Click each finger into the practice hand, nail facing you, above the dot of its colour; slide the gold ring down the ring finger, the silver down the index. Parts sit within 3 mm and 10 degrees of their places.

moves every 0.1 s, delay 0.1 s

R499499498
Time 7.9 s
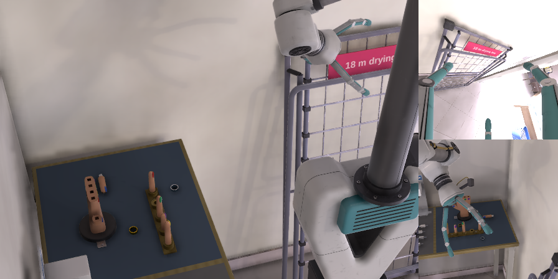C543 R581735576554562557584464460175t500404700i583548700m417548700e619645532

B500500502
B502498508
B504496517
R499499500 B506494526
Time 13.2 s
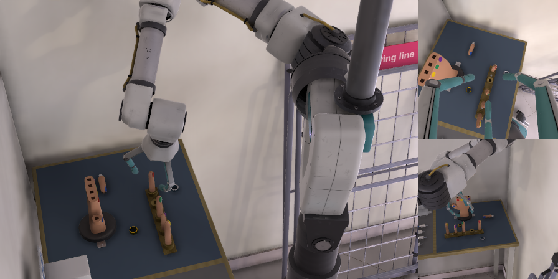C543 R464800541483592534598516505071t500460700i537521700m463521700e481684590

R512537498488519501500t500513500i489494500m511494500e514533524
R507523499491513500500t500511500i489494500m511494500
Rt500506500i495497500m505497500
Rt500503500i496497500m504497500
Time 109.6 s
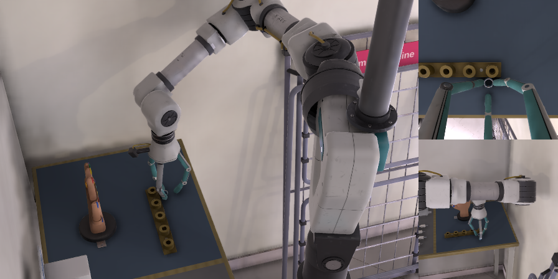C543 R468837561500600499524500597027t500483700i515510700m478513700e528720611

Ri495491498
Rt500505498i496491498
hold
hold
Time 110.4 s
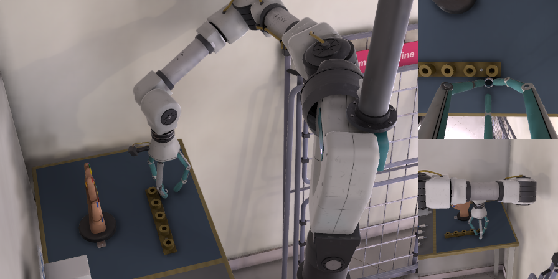C543 R468834561500600500523500597027t500484700i516509701m478513700e528719612

R480444480500481500500
R475441476500479500500
R473440473500478500500e476485491
R471441472500478499500e472484489
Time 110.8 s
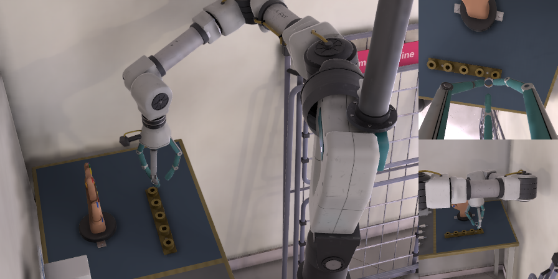C543 R461816555500600499502501600027t500484700i516509701m478513700e524714610

R470442471501478499500e469481487
R469444470501479500500
R468445469500479500500
R466447468500478500500
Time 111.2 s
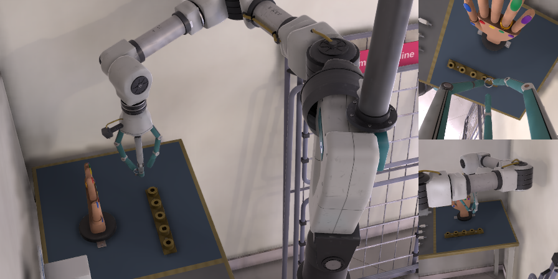C543 R452799547501600500480500598027t500484700i516509701m478513700e515709607

R464450466500478500500
R462454464500478500500
R461463463500479500500
R462473464500479500500
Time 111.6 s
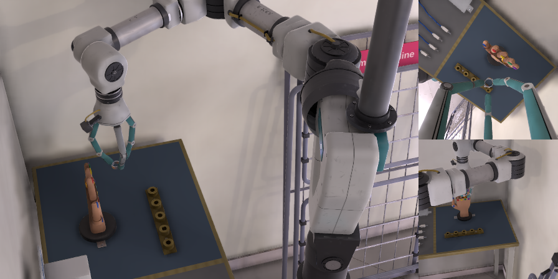C543 R441783536501600500456500590027t500484700i516509701m478513700e503704599

R468488470500481500500
R477500477500483501500
R488505487500489501500
hold
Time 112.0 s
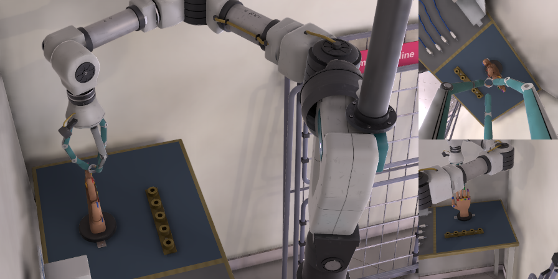C543 R429777526501600500437501578027t500484700i516509701m478513700e491702588

R500500498
hold
hold
hold
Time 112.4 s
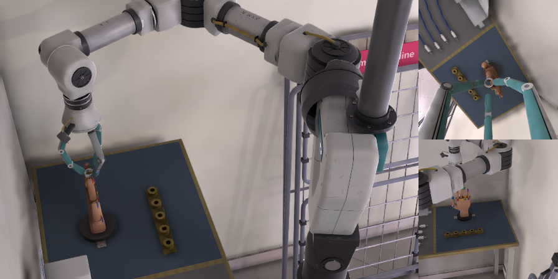C543 R428778525501600500433500574027t500484700i516509701m478513700e490703587

R501500499
R501502500
R501508500
R501514499
R501519499
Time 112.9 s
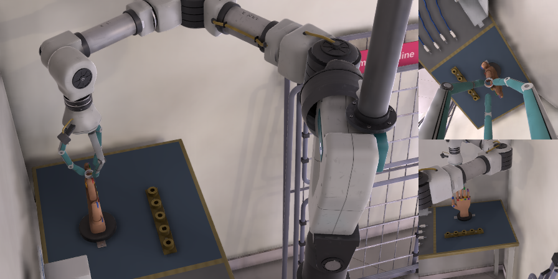C543 R428780525500600500433500574027t500484700i516509701m478513700e491703587

R501522498
R501525499
R501527499500500500500
R501529499
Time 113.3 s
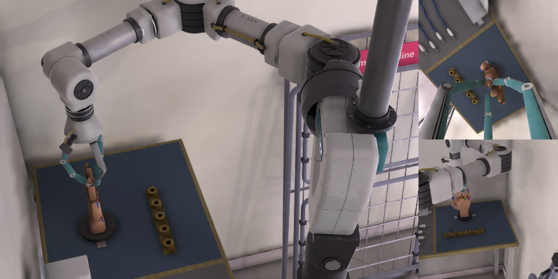C543 R427787525501600500433500574027t500484700i516509701m478513700e490707587

R501529499e499511498
R501524498
R501518499
R501510499
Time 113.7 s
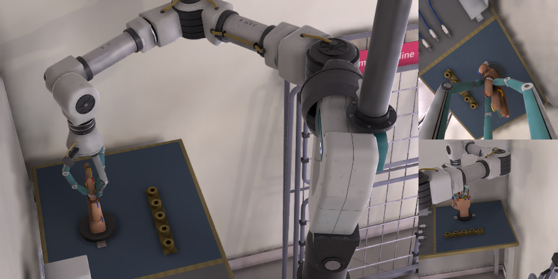C543 R428797525501600500433501574027t500484700i516509701m478513700e490710586

hold
hold
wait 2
R501499499t500501500i499499499
Rt500501500i500500501
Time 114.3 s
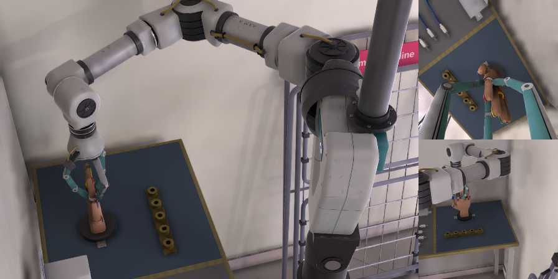C543 R427799525501600500433501574027t500484700i516509701m478513700e490711586

Rt500499500i501500500m499501500
Rt500498500i501500500m498501500
Rt500497500i502500499m497502500
R501497499t500497500i502501500m497502500
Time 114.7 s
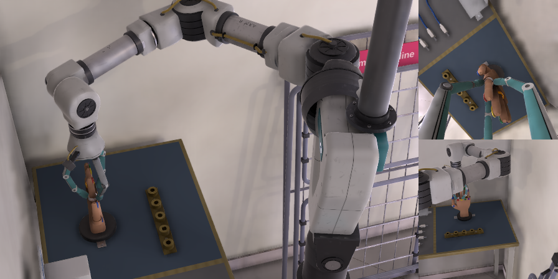C543 R427799525501600500433501574031t500482700i518511701m476514700e490711586

R501490499t500493499i505503499m496502500
R501480499m498501500
R501467499t500496500i502501499m501500500
R502456499m503498500
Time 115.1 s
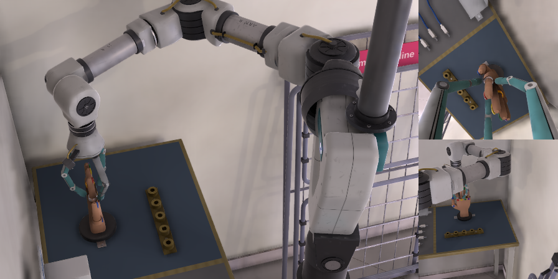C543 R427797525501600500433501574041t500475699i522513700m473516700e490711586

R507451500501500504500m504498500
R515451501501500510500m504498500
R528457505502500517500
R540465509502500521500
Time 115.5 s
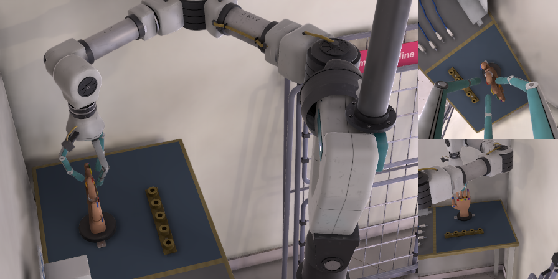C543 R429782525497600500433497574039t500474700i522513700m477514700e492704589

R548475511502500524500
R550483511502500524500
R545489509501500523500
R537494506501500520500
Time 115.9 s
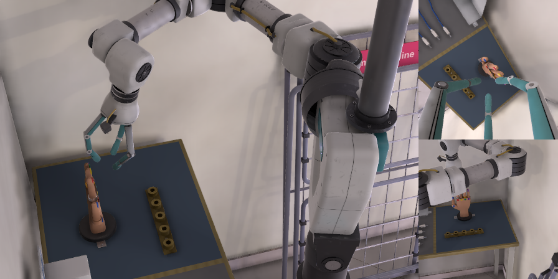C543 R440772529471596503437479574038t500474700i522513700m478513700e508700603

R524497503501500514500
hold
hold
hold
